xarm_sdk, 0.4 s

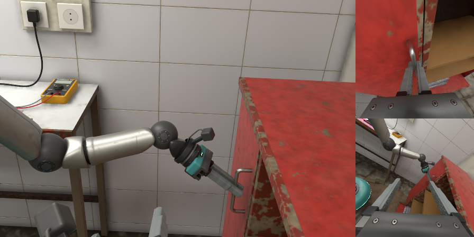R 398 -63 945, 0 92 -40, 90 18 41, 80. L 611 288 731, 83 -18 -53, -22 -98 0, 10. Camera 457 -394 1293, 0 88 -48, 100 3 4
right.set_servo_cartesian([397.6, -63.0, 945.3, 134.6, -55.3, 141.1])
right.set_gripper_position(850)
left.set_servo_cartesian([610.9, 288.5, 731.2, -179.6, -57.7, -12.8])
left.set_gripper_position(104)

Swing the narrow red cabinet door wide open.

right.set_servo_cartesian([397.7, -62.8, 945.3, 134.6, -55.3, 141.1])
left.set_servo_cartesian([582.4, 295.7, 731.2, -178.8, -57.8, -12.6])
left.set_gripper_position(0)
